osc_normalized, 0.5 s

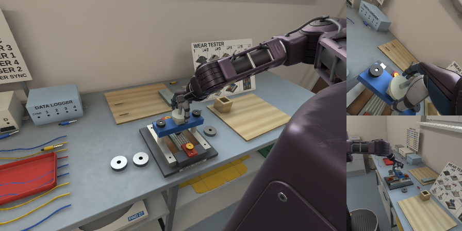R 494 -111 154, 3 -3 -100, 100 3 3, 64, tips 13 1 105, 20 77 105, 5 77 105, -8 34 56, -18 33 50. Base. Camera 82 148 514, 69 -39 -61, -44 -90 7

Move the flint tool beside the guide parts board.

[0.003, 0.000, -0.010, -0.010, 0.000, 0.000, -0.14, 0.001, 0.046, 0.000, 0.000, -0.054, 0.000, -0.001, -0.059, 0.000, 0.000, 0.000, 0.000, 0.000, 0.000, 0.000, 0.000, 0.000, 0.000]
